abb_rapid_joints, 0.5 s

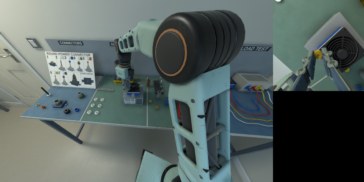R joints -48 27 1 86 0 67 146, 381 398 148, -1 1 -100, 99 -14 -1, 18. Torso joints 303. Camera -5 166 590, 64 27 -72, 38 -92 0
MoveAbsJ [-47.9,27.1,0.6,85.6,0.2,67.3,146.3], vmax, fine, tool0;
g_MoveTo 18.1;
Set_torso [302.6];

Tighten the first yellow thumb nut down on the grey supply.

MoveAbsJ [-50.3,27.1,-2.6,85.6,1.8,67.3,161.3], vmax, fine, tool0;
g_MoveTo 10.7;
